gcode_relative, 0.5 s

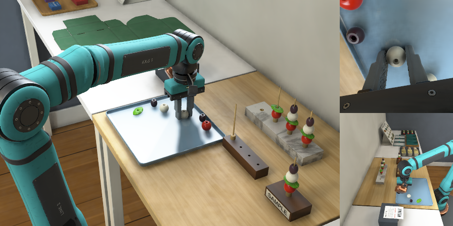R 469 177 19, 0 0 -100, -100 -1 0, 27. Camera -93 -864 834, 37 74 -57, 90 -44 0

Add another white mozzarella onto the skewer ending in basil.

G91 G1 X36.1 Y-27.6 Z63.8 A0.0 B0.0 C0.0 S25.5
